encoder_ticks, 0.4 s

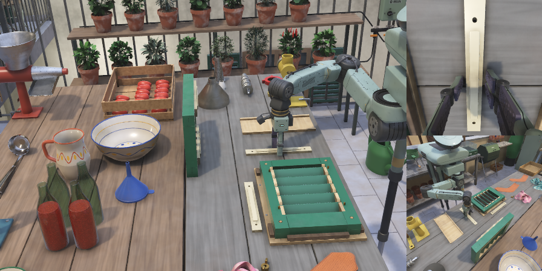R joints 87 99 -79 127 104 -93 -138, 573 -143 880, 0 0 -100, -1 -100 0, 42. Torso joints 617. Base. Camera 866 1417 1848, 0 -87 -50, -100 3 -5
3038,3177,1146,3490,3227,990,473,42,617,0,0,2048

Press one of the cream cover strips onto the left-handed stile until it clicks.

3037,3178,1147,3489,3228,989,472,21,617,0,0,2048
